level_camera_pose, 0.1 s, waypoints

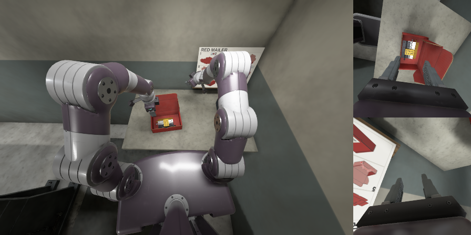R 89 579 649, -28 69 66, -71 31 -63, 50. L -145 576 400, -3 99 17, -14 -17 97, 60. Base. Camera 862, -1 86 51, 100 1 0
R522645412472569566429531437050 L464644350497599517486483597060 B500500500

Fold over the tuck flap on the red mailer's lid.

R514642412455565561441529425050 B500500501
